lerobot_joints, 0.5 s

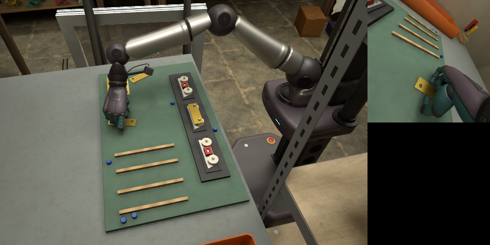R joints 24 62 37 47 5 69 -81, 708 0 10, 0 0 -100, 30 95 0, 20, tips 16 22 107, 17 71 107, 6 44 74, -10 40 67, -22 39 60. Torso joints 508. Base. Camera 655 669 737, -15 -65 -75, -97 23 1
{"j1.pos": 24.1, "j2.pos": 62.1, "j3.pos": 36.8, "j4.pos": 46.7, "j5.pos": 4.7, "j6.pos": 69.1, "j7.pos": -81.1, "grip.pos": 21, "thumb_x.pos": 16.4, "thumb_y.pos": 22.1, "thumb_z.pos": 106.8, "index_x.pos": 17.0, "index_y.pos": 70.6, "index_z.pos": 107.4, "middle_x.pos": 6.1, "middle_y.pos": 43.6, "middle_z.pos": 74.4, "ring_x.pos": -9.9, "ring_y.pos": 40.2, "ring_z.pos": 66.5, "little_x.pos": -21.6, "little_y.pos": 38.8, "little_z.pos": 60.0, "t1.pos": 507.7, "forward.pos": 0.0, "left.pos": 0.0, "turn_left.pos": 0.0}

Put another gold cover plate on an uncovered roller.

{"j1.pos": 24.0, "j2.pos": 62.4, "j3.pos": 36.8, "j4.pos": 46.3, "j5.pos": 4.6, "j6.pos": 69.5, "j7.pos": -81.4, "grip.pos": 14, "thumb_x.pos": 17.3, "thumb_y.pos": 25.0, "thumb_z.pos": 106.8, "index_x.pos": 18.0, "index_y.pos": 65.6, "index_z.pos": 107.7, "middle_x.pos": 6.1, "middle_y.pos": 43.6, "middle_z.pos": 74.5, "ring_x.pos": -9.9, "ring_y.pos": 40.3, "ring_z.pos": 66.6, "little_x.pos": -21.4, "little_y.pos": 38.9, "little_z.pos": 60.0, "t1.pos": 507.6, "forward.pos": 0.0, "left.pos": 0.0, "turn_left.pos": 0.0}
